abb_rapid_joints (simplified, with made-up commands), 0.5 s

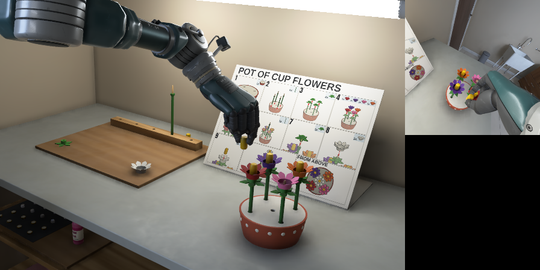R joints 72 118 -88 101 50 -73 112, 221 -721 203, 16 -15 -98, -38 -92 8, 2, tips 15 35 125, 15 60 126, 6 44 66, -10 41 59, -22 41 54. Torso joints 754. Base. Camera -699 -898 543, 90 26 -34, 29 -96 3
MoveAbsJ [72.0,117.8,-88.3,101.3,50.4,-72.9,112.2], v10, fine, tool0;
g_MoveTo 1.9;
Set_thumb [15.0,35.2,124.8];
Set_index [15.5,60.2,125.8];
Set_middle [6.4,44.0,66.0];
Set_ring [-10.0,41.2,59.0];
Set_little [-21.8,40.6,53.9];
Set_torso [753.6];
Set_base [0.0,0.0,0.0];

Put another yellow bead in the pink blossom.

MoveAbsJ [73.9,118.4,-92.6,83.7,54.8,-59.8,98.6], v300, fine, tool0;
g_MoveTo 0.4;
Set_thumb [16.1,43.3,122.0];
Set_index [16.7,52.3,123.6];
Set_middle [6.3,43.9,65.8];
Set_ring [-10.0,41.4,58.6];
Set_little [-21.5,40.6,54.0];
